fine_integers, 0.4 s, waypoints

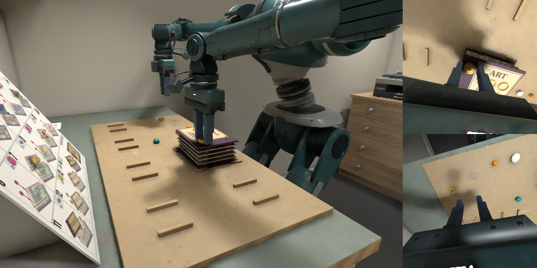R 367 -258 943, 1 0 -100, 0 100 0, 30. L 403 135 893, 0 0 -100, 6 -100 0, 33. Base. Camera 664 649 1097, -42 -85 -32, -90 45 -1
36666,-25791,94337,1,31355,-68,3023,40260,13453,89278,31386,972,27,3336,0,0,0

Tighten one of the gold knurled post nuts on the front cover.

36659,-25788,94307,1,31362,-70,3023,40208,13478,89190,27841,14533,21,3336,-19,-7,-1
